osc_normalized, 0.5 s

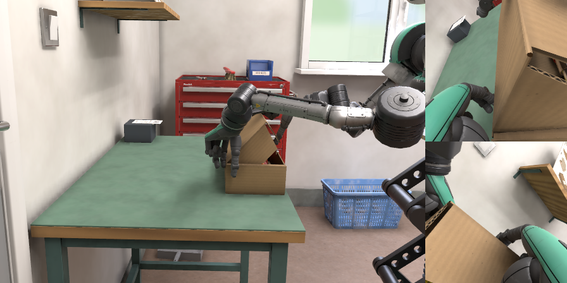R 548 36 934, 58 -17 -79, 80 -6 60, 96, tips 15 -8 124, 24 105 124, 7 106 125, -10 40 66, -21 39 59. L 638 152 848, 1 0 -100, -49 87 -1, 69, tips 15 -4 124, 25 -88 126, 6 -89 125, -10 -41 66, -22 -39 60. Base. Camera 564 1176 1152, 11 -97 -22, -99 -11 2

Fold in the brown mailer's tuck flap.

[0.000, 0.000, 0.000, 0.000, 0.000, 0.000, -1.00, -0.001, -0.023, -0.007, 0.000, 0.000, 0.000, 0.000, 0.000, 0.000, 0.000, 0.000, 0.000, 0.000, 0.000, 0.000, 0.000, 0.000, 0.000, 0.000, 0.000, 0.000, -0.43, 0.000, 0.000, 0.000, -0.008, -0.009, -0.004, 0.000, 0.000, 0.000, 0.000, 0.000, 0.000, 0.000, 0.000, 0.000, 0.000, 0.000, 0.000]
